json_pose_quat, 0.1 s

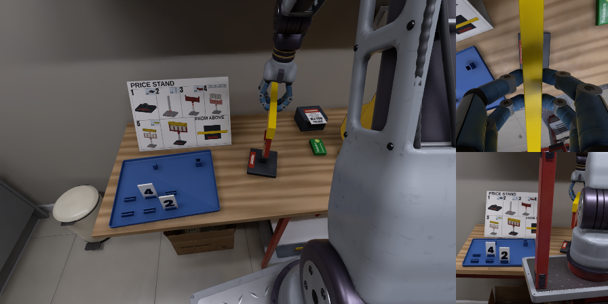R 728 -139 1108, 3 1 -100, -45 -89 -2, 15, tips 18 -14 146, 18 17 146, -18 17 145, -18 -14 146. Base. Head -17 47. Camera 213 167 1505, 65 -19 -73, -29 -96 0
{"arm": {"position": [0.728, -0.139, 1.108], "rotation": [0.009, -0.973, 0.231, -0.011], "gripper": 0.015, "thumb": [0.018, -0.014, 0.146], "index": [0.018, 0.017, 0.146], "middle": [-0.018, 0.017, 0.145], "ring": [-0.018, -0.014, 0.146]}, "base": [0.000, 0.000, 0.000], "head": [-0.289, 0.825]}

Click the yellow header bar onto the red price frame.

{"arm": {"position": [0.728, -0.141, 1.106], "rotation": [-0.004, -0.973, 0.230, -0.006], "gripper": 0.001, "thumb": [0.018, 0.013, 0.132], "index": [0.018, -0.023, 0.121], "middle": [-0.018, -0.021, 0.123], "ring": [-0.018, 0.023, 0.122]}}
